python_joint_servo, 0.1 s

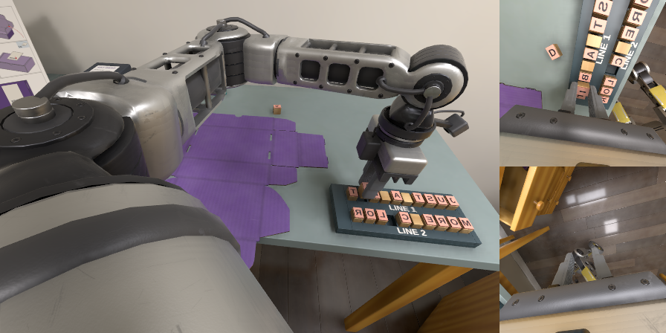R joints 94 98 -80 133 -81 100 -101, 271 -370 113, 0 0 -100, -68 -74 0, 34. L joints 84 42 -83 106 -94 94 21, 426 158 52, 0 0 -100, -68 -73 0, 21. Torso joints 311. Base. Head 54 46. Camera 87 65 386, 41 57 -72, 81 -58 0
right.servo_j([1.635, 1.702, -1.397, 2.317, -1.415, 1.752, -1.768])
right.gripper.move(0.034)
left.servo_j([1.459, 0.734, -1.444, 1.858, -1.633, 1.646, 0.363])
left.gripper.move(0.021)
torso.move(0.311)
base.move(0.000, 0.000, 0.000)
head.move(0.947, 0.799)

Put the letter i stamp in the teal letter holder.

left.servo_j([1.448, 0.734, -1.451, 1.857, -1.644, 1.635, 0.362])
left.gripper.move(0.000)
